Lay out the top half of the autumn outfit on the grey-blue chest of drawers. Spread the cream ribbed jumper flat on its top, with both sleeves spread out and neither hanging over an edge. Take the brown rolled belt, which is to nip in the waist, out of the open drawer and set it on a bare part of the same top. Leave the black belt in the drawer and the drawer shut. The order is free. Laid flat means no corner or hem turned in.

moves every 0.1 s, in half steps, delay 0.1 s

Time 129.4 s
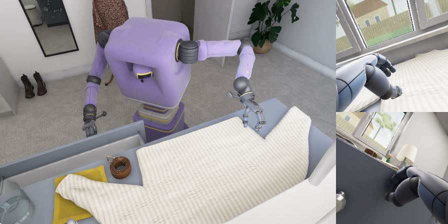C542 R396710427530567432494430428008t517528606i526552606m507552606e369695545 L591668411490583446436537568038t517487606i526433607m507433607e600629524

R535498424i500505502 L575494539500466514500
R535498424 L573494539500466512500e492510531
R535498424 L571492540498466512500
R535498424 L571492538498468512500
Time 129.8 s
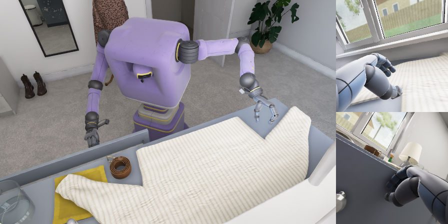C542 R404710410530567432494430428009t516528606i526552607m507552607e376694529 L607667419496582443418530549038t517487606i526433607m507433607e597630531

R533498426 L574494537500468514500
R530498431 L576498535500466514500
R526498445 L580502531500466512500
R520498458500500502500 L583504528498468512500
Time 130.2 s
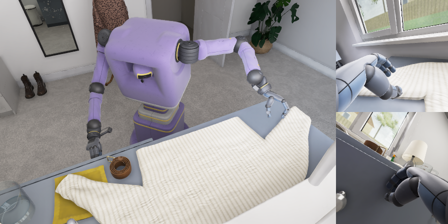C542 R410710396530567432494431428010t516528606i526553607m507553607e383688514 L624667426502582443406521527038t517487606i526433607m507433607e597630534

R512496471i500503501 L585506528498468512500
R507496479500500500500 L581506525498468512500
R506496483 L572504522501472510500
R506498485i500503501 L556502518501478508500
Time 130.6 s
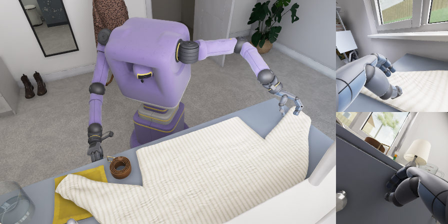C542 R413710390530567432495430428009t516528606i526553607m507553607e386685508 L641669431507582443401512505038t517487606i526433607m507433607e597630532

L531500510499488504500
hold
R497496504i500500499 L499496504
Ri500499499
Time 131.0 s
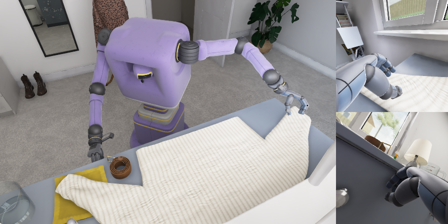C542 R414710389530567432495430428010t516528606i526554607m507554607e387684506 L646669432509582443401510499038t517487606i526433607m507433607e597630531

hold
Ri500499500
R497498504 L496496501
hold
hold
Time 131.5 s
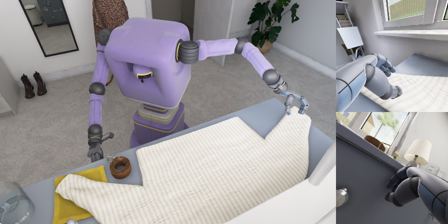C542 R413710389530567432495430428009t516528606i526552607m507552607e386684506 L645669432509582443401511500038t517487606i526433607m507433607e597630531

L500498502500498502500
R501498496 L507498505500496502500
R503496492 L515498506500494502500
R503494494 L513498506
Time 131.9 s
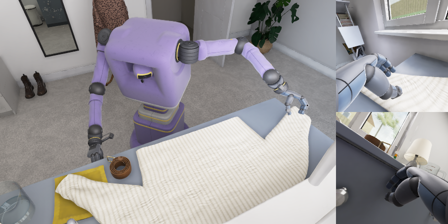C542 R413710388530567432495430428009t516528606i526552607m507552607e387683505 L647669433509582444400509497038t517487606i526433607m507433607e598630531

hold
hold
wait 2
R502496502
R502498498
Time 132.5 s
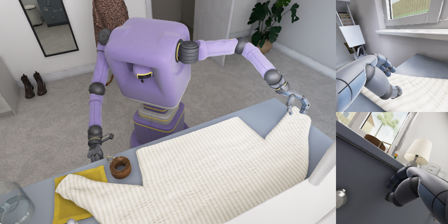C542 R414710388530567432495430428009t516528606i526552607m507552607e387682505 L648670433510582444400509496038t517487606i526433607m507433607e598630531

R503498494
R503496492
R503496492
R503496492
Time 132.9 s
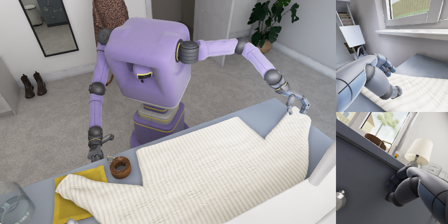C542 R414710386530567432495430428007t516528606i526551606m507551606e388680502 L648669433510582444400509496038t517487606i526433607m507433607e598630531

R505496491
R508498489i500503501
R499498504i500505502
R501500508i500508503
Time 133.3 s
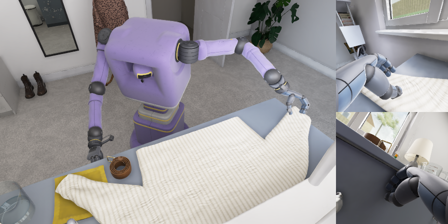C542 R414710385530567432495430428005t516528606i526549605m507549605e389679501 L648670433510582444400509496038t517487606i526433607m507433607e598630530

Ri500507502
Ri500506502
hold
Ri500506502
R501494504t500492500i500515502m500510501 L501498504t500504500i500496500m500496500
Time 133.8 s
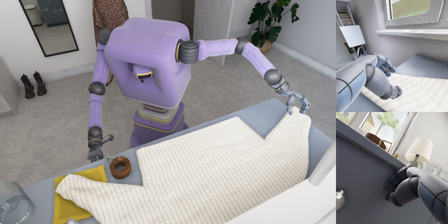C542 R414711386530568433495431428007t516528606i526551606m507551606e388680502 L648669433510582444400509496038t517487606i526433607m507433607e598630530

R498492514t500480500i500527501m500518501 L507504507496500499500
R492484527t500469500i500545496m500532500 L514510512492500499500
R483476546t500468498i500550493m500530501 L528518520486502496500
R475470565i500548488m500524500 L537530525484502496500
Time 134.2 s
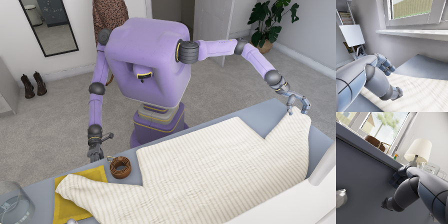C542 R412708391530567432495431428066t516501606i526583606m507583606e385685509 L651672435510579439401510497045t517490606i526429607m507429607e597633533

R467468580i500527492m500509500 L539540526482502498500
R464468584498500498500i500503499 L535544523484500498500
R467472574i500494503 L522542515
R476478559i500493503 L509536507
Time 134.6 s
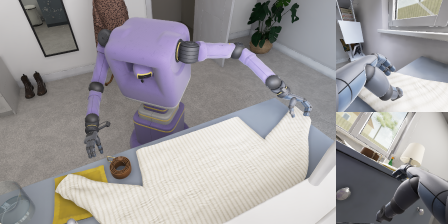C542 R405702407530567432494430429082t516489604i526596605m507596605e377693526 L659681439511572432401512496045t517490606i526429607m507429607e595642535

R482484540 L503526505
R488488529i500498500 L502518502
R491490521i500499500 L501514504
R494492517 L501514504500500500500
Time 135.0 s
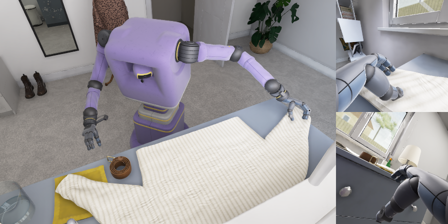C542 R402700414530567432494430429082t516489604i526592606m507592606e374694532 L659685439512572431401512496045t518490606i526429607m507429607e595645534

Lm500499500
L502512502t497501500
R500496500
Lt496501500
